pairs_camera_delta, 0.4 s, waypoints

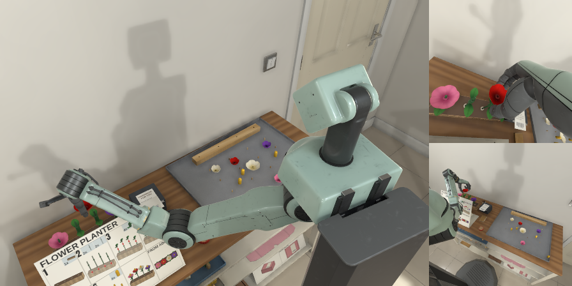R -461 216 1218, 2 74 67, -37 -62 69, 53, tips 20 18 149, 31 90 150, 8 91 150, -13 49 78. Base. Camera 1215, -1 -74 -67

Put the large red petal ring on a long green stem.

position x=-30 y=+11 z=-32 rotation rx=-0.2 ry=+0.1 rz=+0.7 grip=-1 thumb thumb_x=+0 thumb_y=+0 thumb_z=+0 index index_x=+0 index_y=-1 index_z=+0 middle middle_x=+0 middle_y=+0 middle_z=+0 ring ring_x=+0 ring_y=+0 ring_z=+0 | base forward=+0 left=+0 turn_left=+0.0
